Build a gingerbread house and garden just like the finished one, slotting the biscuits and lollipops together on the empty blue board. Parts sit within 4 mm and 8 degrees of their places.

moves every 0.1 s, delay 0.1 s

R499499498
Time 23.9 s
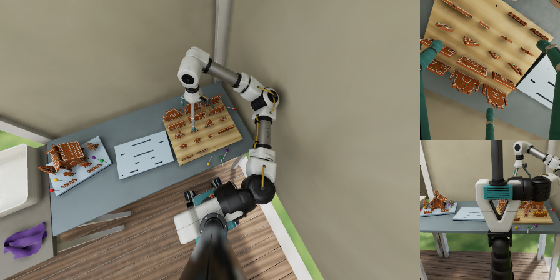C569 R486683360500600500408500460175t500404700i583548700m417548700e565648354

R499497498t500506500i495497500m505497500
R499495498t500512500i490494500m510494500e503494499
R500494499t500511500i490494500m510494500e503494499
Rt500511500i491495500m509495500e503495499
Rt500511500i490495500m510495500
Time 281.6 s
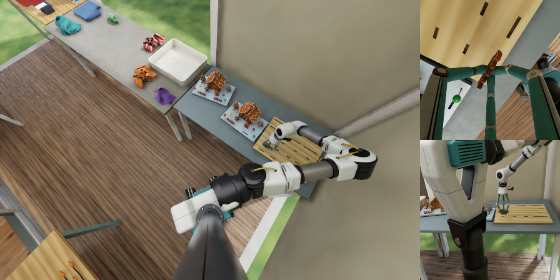C569 R608775345500600500438500422002t500490698i504505698m496505698e637643281

R453488547500502500500e491521543
R453488547
R453488547500502500500
R453492546
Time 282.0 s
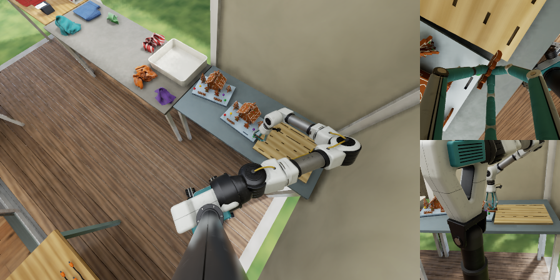C569 R590771364500600500436500423002t500490698i504505698m496505698e633652300

R456504543500502499500
R461519538
R473533526501501500500
R484539514
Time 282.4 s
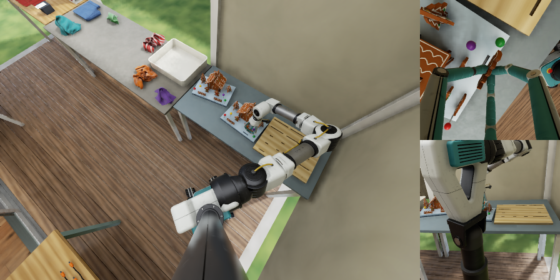C569 R578774376500600500435500424002t500490698i504505698m496505698e627657312

R494535504
R498526500501500500500
R499514499
hold
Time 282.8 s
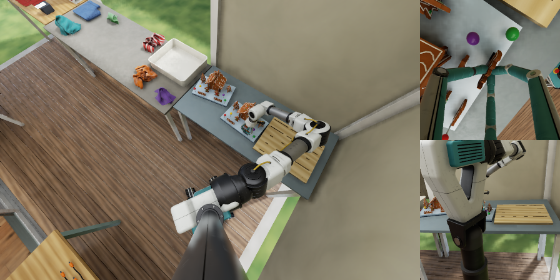C569 R576785379500600500435500424002t500490698i504505698m496505698e622663320

R499500498
hold
hold
hold
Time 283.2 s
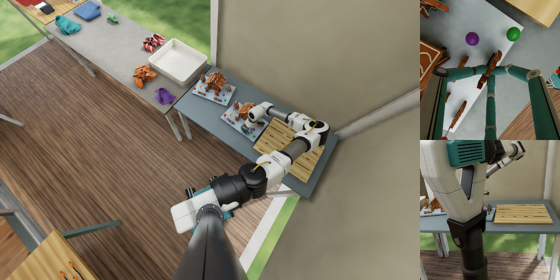C569 R576786379500600500435500424002t500490698i504505698m496505698e622663320

hold
hold
R500498498
hold
R500498498
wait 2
R500500499
R500501499
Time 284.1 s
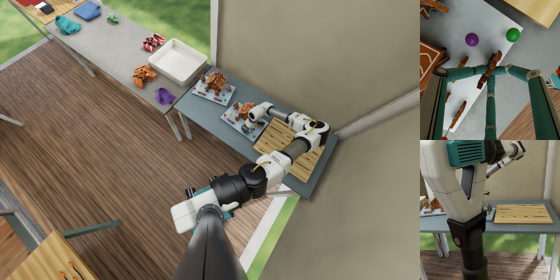C569 R576786378500600500435500424002t500490698i504505698m496505698e622663320

R500502499
hold
R499501498
R499502498
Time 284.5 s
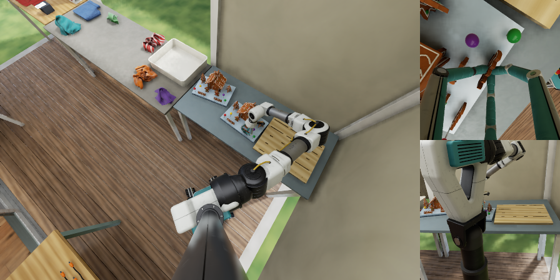C569 R576787379500600500435500424002t500490698i504505698m496505698e622663320

R499503498
R499503499
R500502499
hold
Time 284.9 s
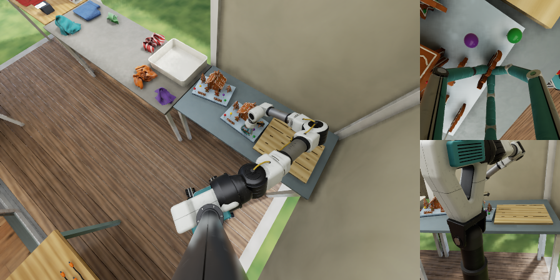C569 R576789379500600500435500424002t500490698i504505698m496505698e621664321

hold
hold
R499501498
R499504498501501499500
R499507497
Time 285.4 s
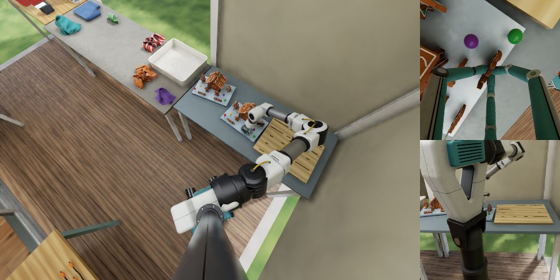C569 R576789379500600500435500424002t500490698i504505698m496505698e621664321

R499507498
R499504498501500500500
R499501498501500500500
hold
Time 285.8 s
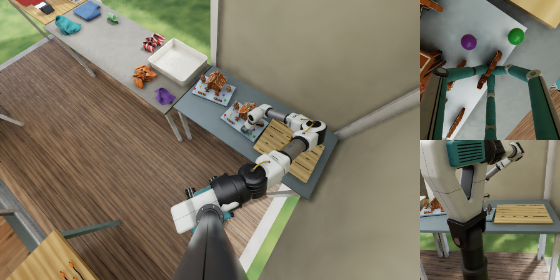C569 R576792378501600501434502425002t500491698i504505698m496505698e621665322

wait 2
Rt500509497i489492495m511492495
R499498499t500499500i500500501m500500501
Ri501500500m499500500
Rt500499500i501501500m499501500
Rt500499499i501501499m499501499
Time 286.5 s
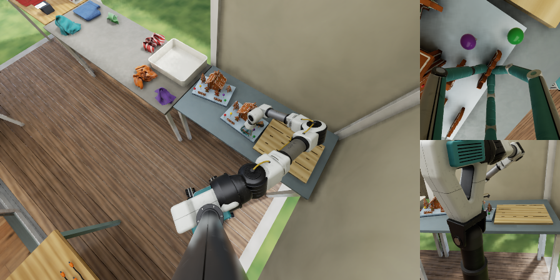C569 R576792378501600502434502425006t500488699i505506698m494506699e621665321

R499498498t500498500i502501500m498501500
R499493498t500491500i510504500m489505500
R499486498t500490501i511504501m488505501
R499478498t500494501i509504501
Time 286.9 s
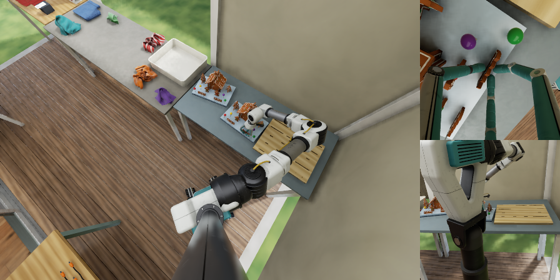C569 R576791378501600502434502425020t500481699i512509698m487509699e621665321

R500473497i505502501
R504468492m498500500
R511464485
R521464475
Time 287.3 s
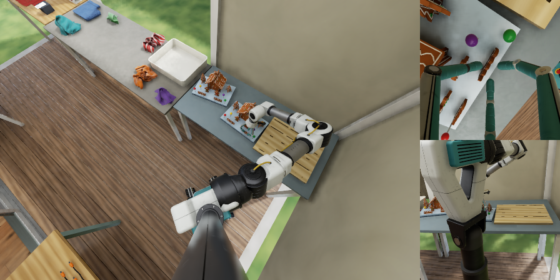C569 R577782377501600502434502425031t500478699i519511699m481511699e624662318

R530467465
R535470458e525476451
R537471456e523476444
R537471456
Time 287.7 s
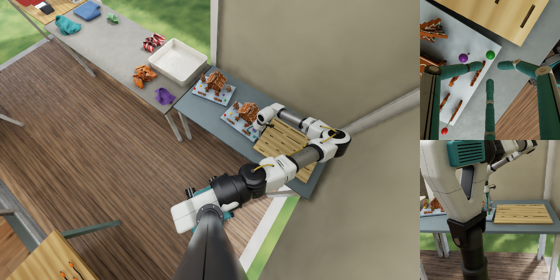C569 R587771366501600502434502425032t500478699i519511699m481511699e631654305

R536471457
R530470463
R523470471
R514473482
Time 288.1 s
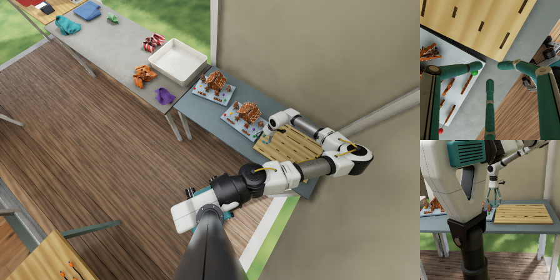C569 R599760352501600502434502425032t500478699i519511699m481511699e637643282

R507478490
R502486496
R500493499
hold
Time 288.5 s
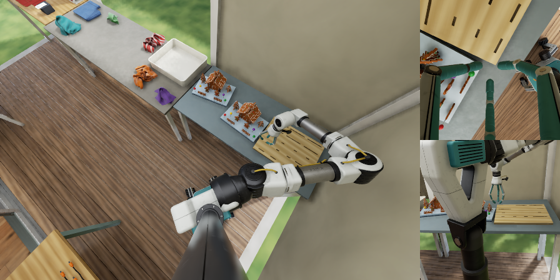C569 R602755350501600502434502425032t500478699i519511699m481511699e637641278

hold
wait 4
R498499500
hold
hold
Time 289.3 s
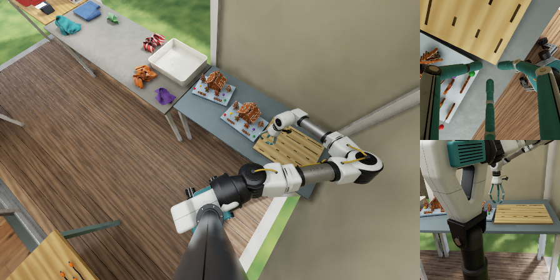C569 R601755350501600502434502425032t500478699i519511699m481511699e637641278

hold
hold
hold
hold
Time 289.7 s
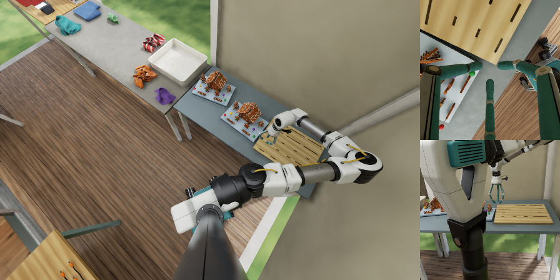C569 R601755350501600502434502425032t500478699i519511699m481511699e637641278

hold
hold
hold
hold
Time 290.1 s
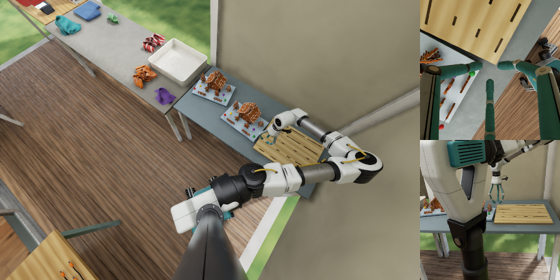C569 R601755350501600502434502425032t500478699i519511699m481511699e637641278

done
